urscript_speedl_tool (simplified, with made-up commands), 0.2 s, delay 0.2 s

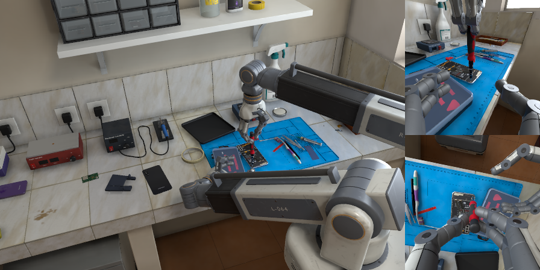R 123 753 1012, 1 100 0, -87 1 -50, 6, tips 0 -12 145, 12 12 146, -12 10 147. L 76 831 950, 65 22 73, 75 0 -66, 69, tips 0 44 145, 12 -42 147, -12 -43 147. Camera 896, -4 59 81, 100 7 0

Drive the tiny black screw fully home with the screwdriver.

right: speedl(in_tool([0.002, -0.011, -0.004, -0.02, -0.03, 2.19]), a=5)
right: rq_move(255)
right: set_thumb([0.000, 0.000, 0.000])
right: set_index([0.000, 0.000, 0.000])
right: set_middle([0.000, 0.000, 0.000])
left: speedl(in_tool([0.000, 0.000, 0.000, 0.00, 0.00, 0.00]), a=5)
left: rq_move(114)
left: set_thumb([0.000, 0.000, 0.000])
left: set_index([0.000, 0.000, 0.000])
left: set_middle([0.000, 0.000, 0.000])
